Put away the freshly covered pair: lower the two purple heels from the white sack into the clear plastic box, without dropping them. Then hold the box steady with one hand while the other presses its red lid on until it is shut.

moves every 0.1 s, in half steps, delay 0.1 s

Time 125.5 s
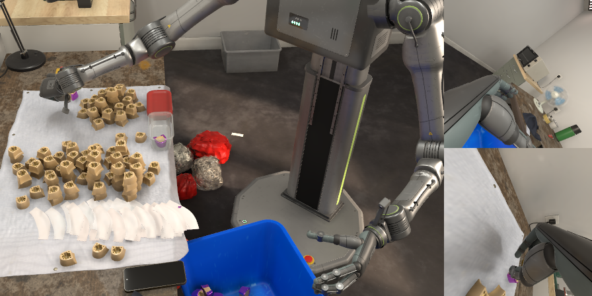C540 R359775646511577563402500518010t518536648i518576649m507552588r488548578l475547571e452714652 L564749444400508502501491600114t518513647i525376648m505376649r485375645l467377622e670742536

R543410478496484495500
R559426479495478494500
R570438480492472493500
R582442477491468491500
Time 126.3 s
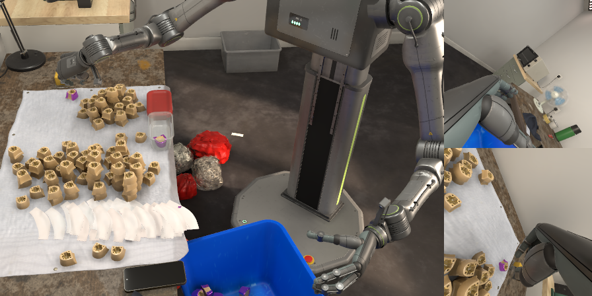C540 R381751637496582558401506485010t518536648i518576650m507552588r488548578l475547571e458718677 L564749443400508502501491600114t518513647i525376648m505376649r485375645l467377622e669742536

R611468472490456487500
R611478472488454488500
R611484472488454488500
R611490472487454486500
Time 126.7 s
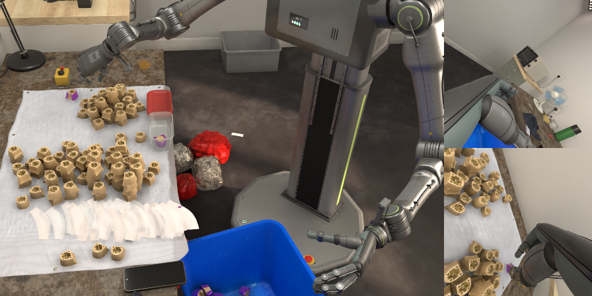C540 R399746632486585550410509458010t518536648i518576650m507552588r488548578l475547571e463717691 L564749443400508502501491600114t518513647i525376648m505376649r485375645l467377622e669742536

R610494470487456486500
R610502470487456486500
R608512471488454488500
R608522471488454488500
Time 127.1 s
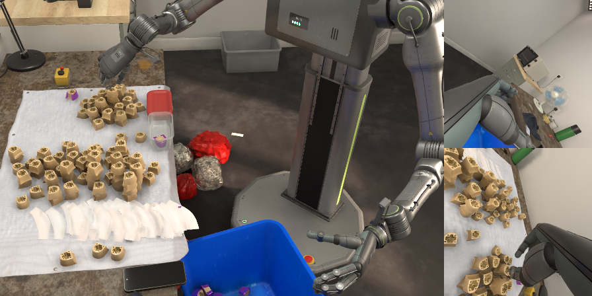C540 R417745626479590539425511435010t518536648i518576650m507552588r488548578l475547571e468717700 L564749443400508502501491600114t518513647i525376648m505376649r485375645l467377622e669742536

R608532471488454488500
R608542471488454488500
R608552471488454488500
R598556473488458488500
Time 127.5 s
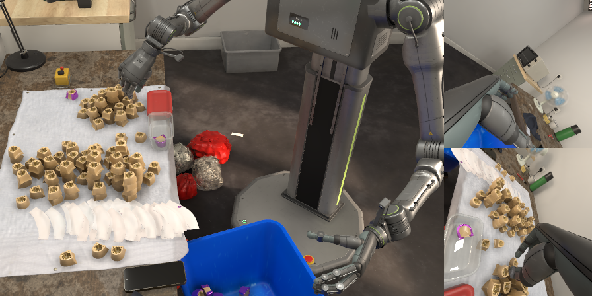C540 R435751620475593527446510416010t518536648i518576650m507552588r488548578l475547571e478721707 L564749443400508502501491600114t518513647i525376648m505376649r485375645l467377622e669742536

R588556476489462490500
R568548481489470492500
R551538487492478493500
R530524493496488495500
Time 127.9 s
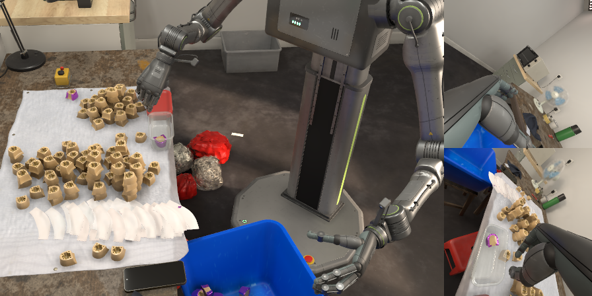C540 R448760616475595517465508407010t518536648i518576650m507552588r488548578l475547571e493729709 L564749443400508502501491600114t518513647i525376648m505376649r485375645l467377622e669742536

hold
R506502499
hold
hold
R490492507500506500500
